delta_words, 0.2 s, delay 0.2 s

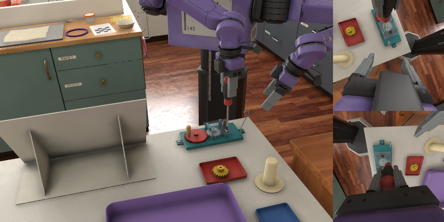R 171 531 969, 1 100 0, 37 -1 -93, 30. L 298 563 957, -46 87 16, 31 -1 95, 80. Base. Camera 730, -3 52 85, 100 6 0

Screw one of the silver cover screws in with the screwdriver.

R right 1 up 4 away 1 ccw 30 close 10 L right 0 B500500500
